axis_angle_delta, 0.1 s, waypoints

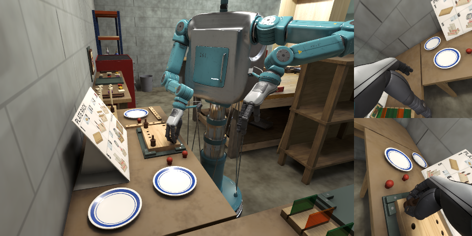R 401 28 56, 1 1 -100, 98 18 1, 14, tips 15 32 124, 24 60 126, 6 62 125. L 401 370 243, 0 0 -100, -100 0 0, 96, tips 15 12 123, 21 -106 124, 4 -106 125. Base. Camera 1000 613 516, -67 -63 -39, -69 72 1

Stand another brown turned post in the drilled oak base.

right position: 0.0 0.0 0.0; rotation: -0.31 0.95 0.01 0.3; gripper: 1.5; thumb: 0.0 -0.1 0.0; index: 0.0 0.1 0.0; middle: 0.0 0.1 0.0
left position: 0.1 0.0 0.0
base: 0.1 0.0 0.0
